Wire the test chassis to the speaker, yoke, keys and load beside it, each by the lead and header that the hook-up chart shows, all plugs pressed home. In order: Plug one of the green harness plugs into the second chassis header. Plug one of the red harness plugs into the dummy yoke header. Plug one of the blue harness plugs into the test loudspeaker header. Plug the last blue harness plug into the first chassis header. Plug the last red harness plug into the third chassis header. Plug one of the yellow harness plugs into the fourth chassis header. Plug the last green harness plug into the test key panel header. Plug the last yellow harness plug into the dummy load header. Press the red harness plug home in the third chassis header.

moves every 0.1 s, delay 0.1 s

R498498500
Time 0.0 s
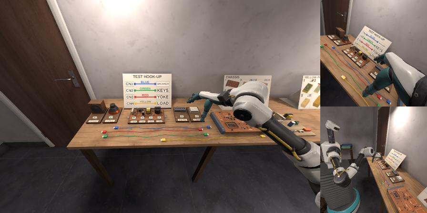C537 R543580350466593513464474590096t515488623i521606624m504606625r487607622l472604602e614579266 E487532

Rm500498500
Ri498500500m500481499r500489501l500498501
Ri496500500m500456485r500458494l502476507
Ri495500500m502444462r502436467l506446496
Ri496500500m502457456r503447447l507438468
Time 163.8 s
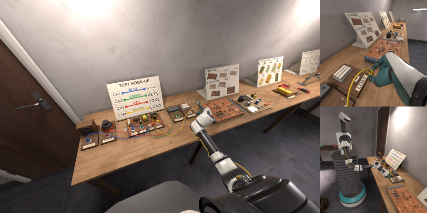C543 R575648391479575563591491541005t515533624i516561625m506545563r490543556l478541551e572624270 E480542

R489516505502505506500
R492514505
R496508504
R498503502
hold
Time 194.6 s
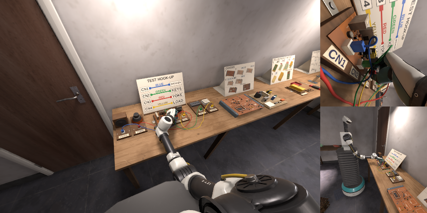C543 R533659390567568530480478595000t509540624i515560627m507545563r490542556l478542551e526629277 E480542

R504510499499502500500
R504510499
hold
hold
hold
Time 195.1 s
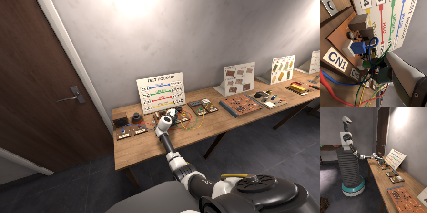C543 R533660391567568529481477596000t508541624i515560627m507545563r490542556l478542551e526629278 E480542

hold
R504509498
hold
R504509498498500501500
R504509498498500503500
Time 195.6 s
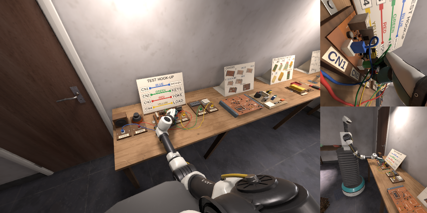C543 R533660391567568529481477596000t508541624i515560627m507545563r490542556l478542551e526629278 E480542

R504509497497500505500
R504510497496500506500
R504510497496500506500
R503511497
hold
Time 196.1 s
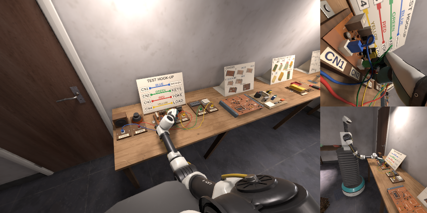C543 R533661391561574528482478596000t508541624i515561627m507545563r490542556l478542551e527629277 E480542

R502508497498501501500
hold
hold
R502506498t508513495i503480493
R502504498t508505498i502488496m500500502r500499502l500499501
R501502499t507493500i500500498m499499508r500498506l501498505
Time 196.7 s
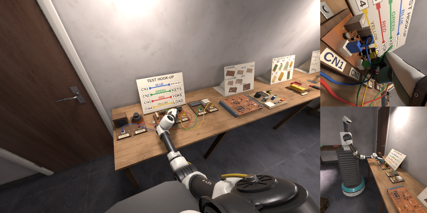C543 R533661391560575528483478596000t508541624i515561627m507545563r490542556l478542551e527629277 E480542

R500501499t507487501i500505499m499499510r500498509
R500500499t506487501i500506499l501499504
R499497499t503490500i500505499m500500505
Rt501497500m500500502r500500502l500500502
R498496499t499500500i500501500
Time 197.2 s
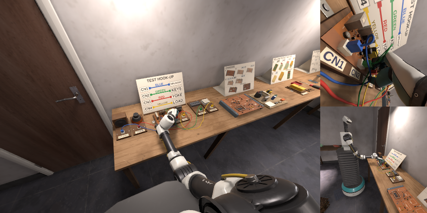C543 R533661390560575526483480596012t516527624i515566625m506544573r490540565l479540556e527629277 E480542

R498494499t499501500l500500502
R498492499l500500502
R497488498i500499500
R496485498
R495483497
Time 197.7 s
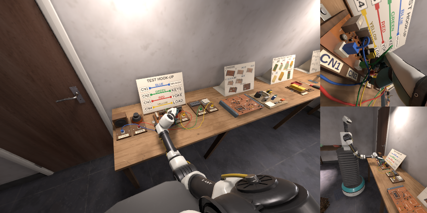C543 R532658390560575526483480596013t515527624i516567625m506543574r490540566l478540559e526628277 E480542

R495483497
R495484498i499500500
R496486498
R498491498
hold
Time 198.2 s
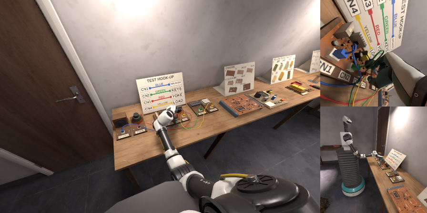C543 R530651389560575526483480596013t515527624i515566625m506543574r490540566l478540559e523628277 E480542

hold
hold
R500489499
R500479499
R500467499
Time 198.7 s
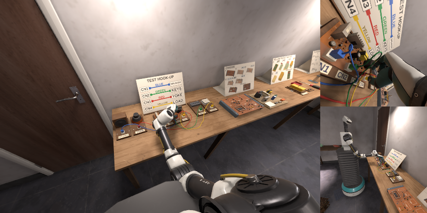C543 R530648389560575526483480596013t515527624i515566625m506543574r490540566l478540559e523628277 E480542

R502460496500499500500
R511455488500495500500
R522455477500491500500
R534465468500485500500
R541476464500481500500
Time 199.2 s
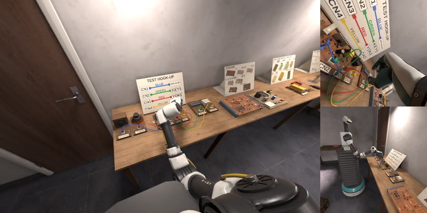C543 R536628383557575532474479594013t515527624i515566625m506543574r490540566l478540559e526629276 E480542

R540487466500481499500
R533492472500484499500
R524496479499489500500
R516497485499494500500
R507498492
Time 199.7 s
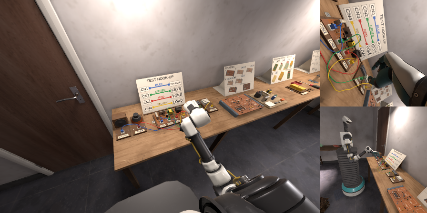C543 R552623369547575547449480584013t515527624i515566625m506543574r490540566l478540559e564629264 E480542

R501498498
R499498500500500500500
hold
R499499500
hold
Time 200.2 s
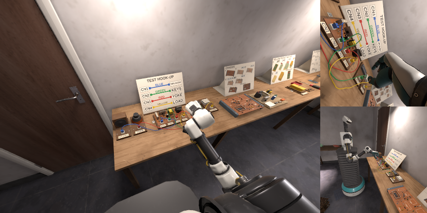C543 R554622368546575547448480583013t515527624i515566625m506543574r490540566l478540559e573626262 E480542

hold
hold
hold
hold
hold
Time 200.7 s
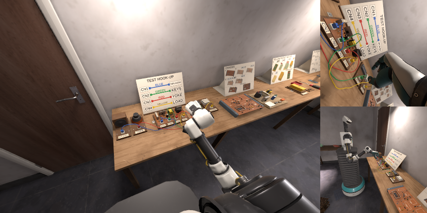C543 R554623368546575547448480583013t515527624i515566625m506543574r490540566l478540559e572626262 E480542

hold
hold
hold
hold
hold
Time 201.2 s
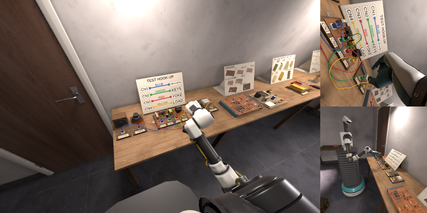C543 R554623368546575547448480583013t515527624i515566625m506543574r490540566l478540559e572626262 E480542

done
